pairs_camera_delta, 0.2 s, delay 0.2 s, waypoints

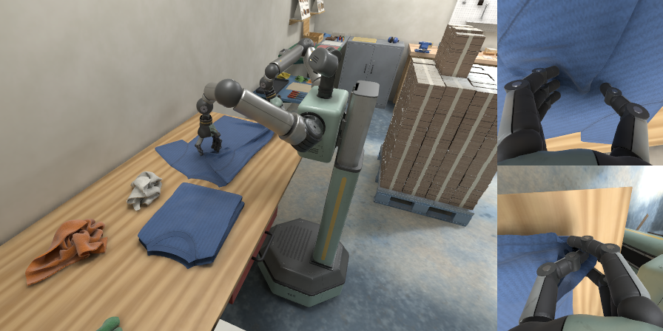R 186 -258 1666, 38 85 37, 83 -14 -53, 0, tips 0 4 138, 23 -9 140, 0 18 149, -23 -9 140. L -201 -78 1431, -1 83 56, -77 36 -53, 63, tips 0 41 145, 23 -40 147, 0 -40 147, -23 -40 147. Base. Camera 1635, 3 -83 -55

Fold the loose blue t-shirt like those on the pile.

R: position x=+0 y=+0 z=+0 rotation rx=+0.2 ry=-0.1 rz=+0.2 thumb thumb_x=+0 thumb_y=+14 thumb_z=-10 index index_x=+0 index_y=+0 index_z=+0 middle middle_x=+0 middle_y=-29 middle_z=-12 ring ring_x=+0 ring_y=-1 ring_z=-1 | L: position x=-1 y=+15 z=+10 rotation rx=+0.0 ry=-0.1 rz=+0.1 grip=+1 thumb thumb_x=+0 thumb_y=+1 thumb_z=+0 index index_x=+0 index_y=+0 index_z=+0 middle middle_x=+0 middle_y=-1 middle_z=+0 ring ring_x=+0 ring_y=+0 ring_z=+0 | base forward=+0 left=+0 turn_left=+0.0
